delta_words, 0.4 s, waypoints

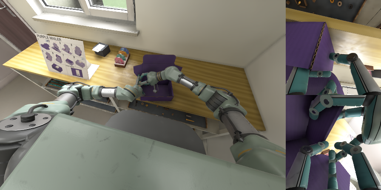R -20 554 441, -79 58 20, -59 -81 4, 16, tips 0 -22 149, 13 4 146, -12 2 146. L -27 622 405, 20 79 58, -86 43 -28, 80, tips 0 -4 138, 20 -14 148, -100 -57 124. Base. Head 15 59. Camera 658, 0 86 51, 100 0 0

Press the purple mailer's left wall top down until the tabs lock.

R right 67 up 9 near 9 tipaway 3 ccw 9 tipright 4 open 3t500502500i500503500m500505501 L up 1 away 1 tipleft 1 close 15t500486488i483513491m503500502 B500500500 E499500
